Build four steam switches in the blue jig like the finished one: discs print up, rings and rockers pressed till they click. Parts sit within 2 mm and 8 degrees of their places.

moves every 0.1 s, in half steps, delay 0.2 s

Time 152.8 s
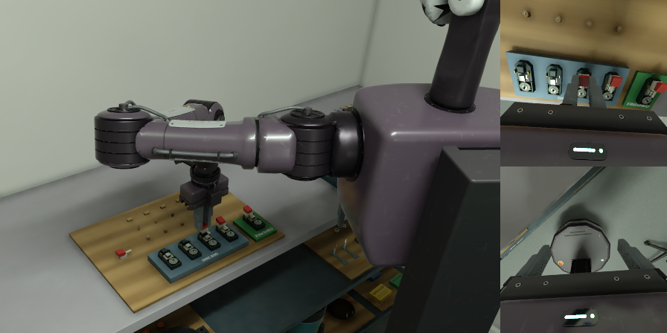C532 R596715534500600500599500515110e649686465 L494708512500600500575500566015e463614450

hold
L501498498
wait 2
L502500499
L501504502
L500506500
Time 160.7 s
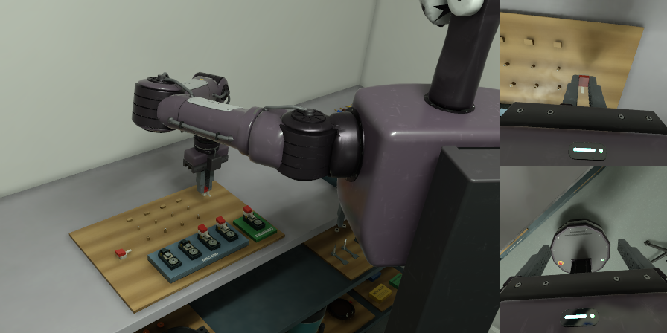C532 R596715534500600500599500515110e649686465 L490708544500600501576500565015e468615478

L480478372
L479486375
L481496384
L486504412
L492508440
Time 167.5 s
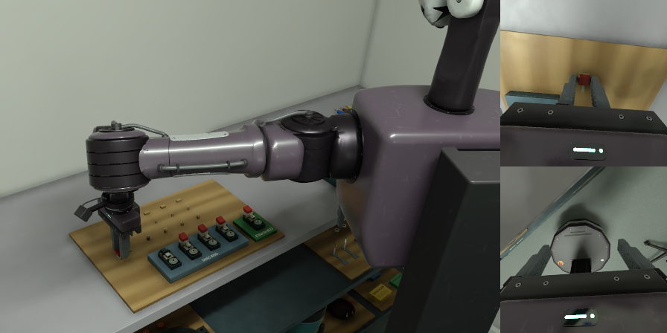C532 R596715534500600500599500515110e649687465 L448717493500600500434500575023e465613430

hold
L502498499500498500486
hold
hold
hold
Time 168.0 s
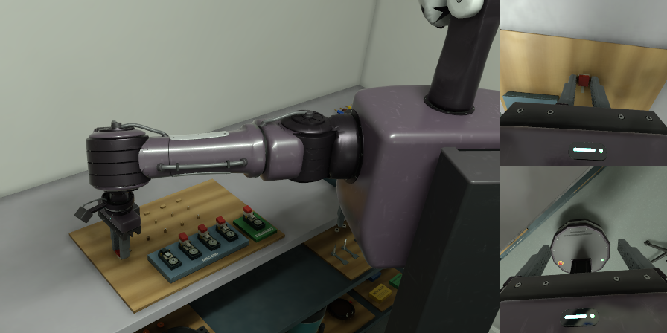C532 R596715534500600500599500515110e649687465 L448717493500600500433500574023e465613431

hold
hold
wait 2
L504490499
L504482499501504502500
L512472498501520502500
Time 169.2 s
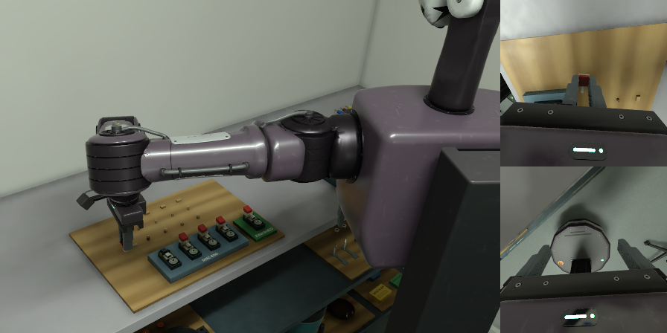C532 R596715534500600500599500515110e649687465 L453709494499600500464500593015e466612426

L549498497498586501500
L547498498500586500500
L545500497500584500500
L543500497500576500500
L533500498500556500500
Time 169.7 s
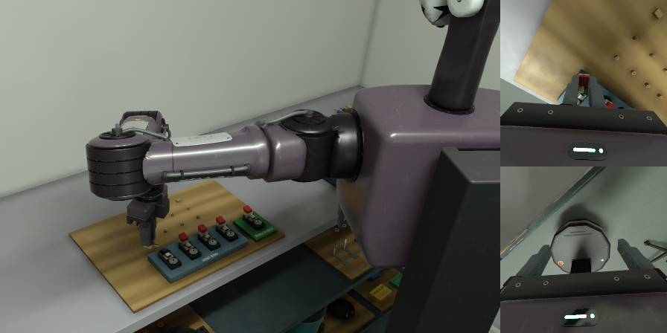C532 R596715534500600500599500515110e649686465 L466707493499600500544500590015e466611425

L521502500500536500500
L512502498500520500500
L508500498500510500500
hold
hold
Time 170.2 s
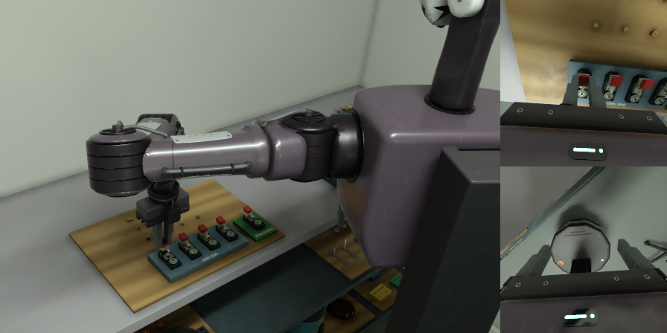C532 R596715534500600500599500515110e649686465 L472708493499600500575500566015e466611426

L502498499500500500500
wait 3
L501502498
L501504498
L502506499
L502506499
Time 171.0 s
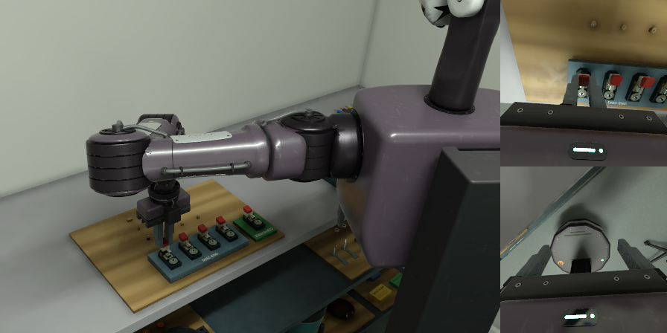C532 R596715534500600500599500515110e649686465 L472708493499600500576500565015e466611426

L501506498
L501506498
L502504499
L502504499
hold
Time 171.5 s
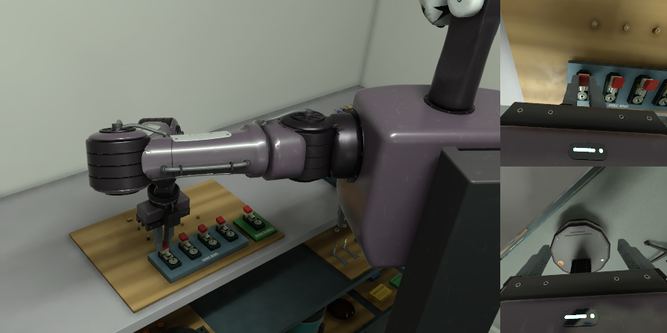C532 R596715534500600500599500515110e649686465 L472710493499600500576500565015e466611427

hold
L501512498
L501520498
L501528498
L501534498
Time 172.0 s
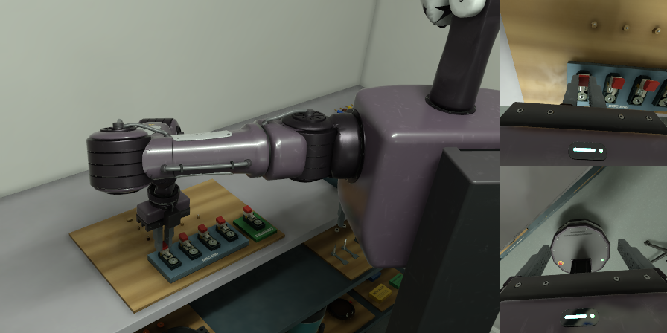C532 R596715534500600500599500515110e649686465 L472711494499600500576501565015e466611427

hold
hold
hold
hold
L501514498
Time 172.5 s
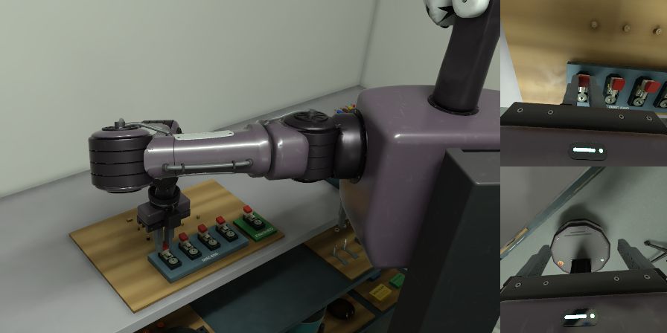C532 R597715534500600500599500515110e649686466 L472711494499600501576501565015e466611428

L501502498499500498510e499506496
L501500498499500498508e499504498
L503500497e498500501
Le499498502
hold
hold
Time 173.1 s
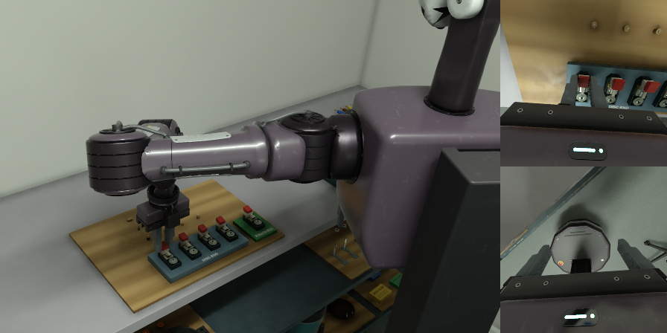C532 R596715534500600500599500515110e649687466 L472711494500600500576500565025e466611427

hold
hold
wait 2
L502470499
L502446501500500500540
L507444515508500500540
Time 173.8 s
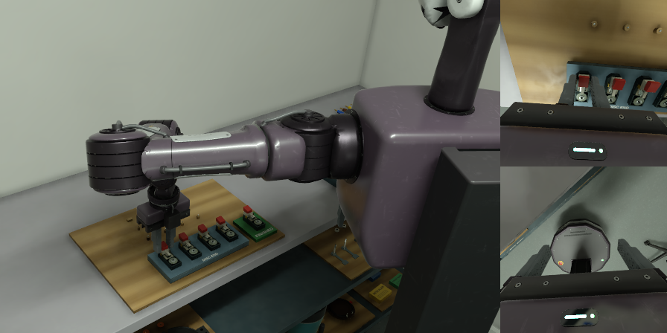C532 R596715534500600500599500515110e649687465 L472711493500600500576500565023e466611426

Re499498502 L510452533516500499540e506508479
L513446548524500497540
L516438558530500495540
L515448548524500497540
L510464533516500497540
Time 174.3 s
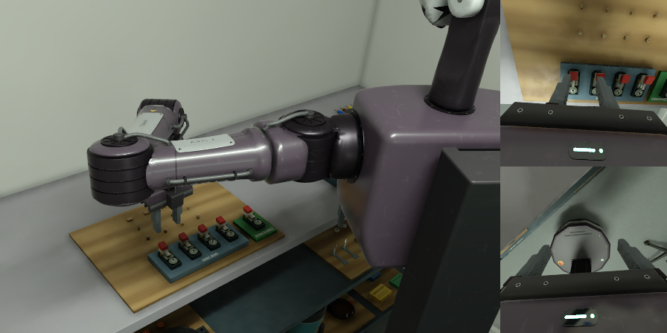C532 R596715534500600500599500515110e649687465 L474695502501599514576490564056e468612420

L507480517510500499540
L504490507506500500540
L502496501502500499540
L502498499500500500529
hold
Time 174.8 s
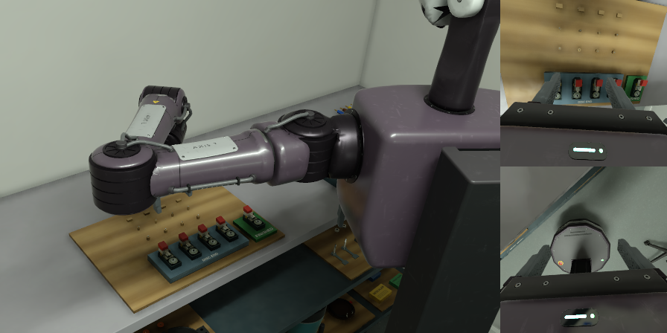C532 R596715534500600500599500515110e649687465 L476689509503597526576481563089e469612418

hold
hold
hold
L501498498
hold
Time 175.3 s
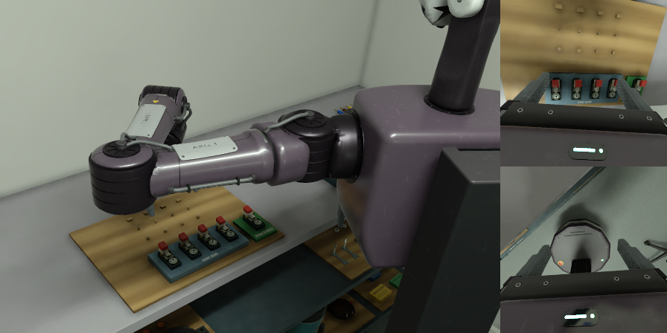C532 R596715534500600500599500515110e649687465 L476689509503597526576481563110e469612418

hold
hold
hold
hold
hold
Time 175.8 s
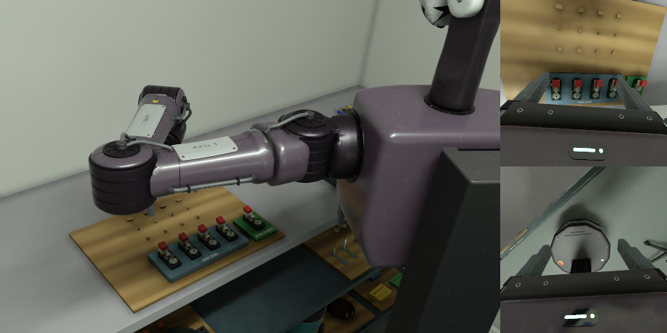C532 R596715534500600500599500515110e649687465 L476689509503597526576481563110e469612418

hold
hold
hold
hold
hold
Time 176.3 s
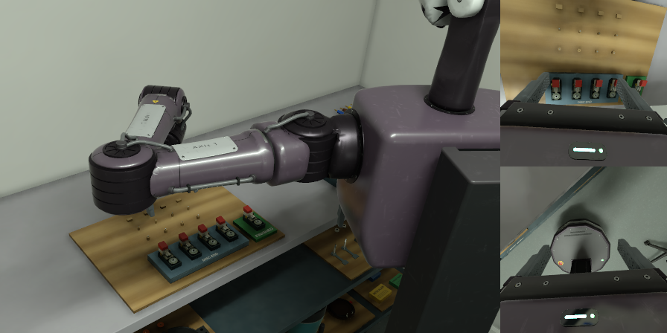C532 R596715534500600500599500515110e649687465 L476689509503597526576481563110e469612418

done
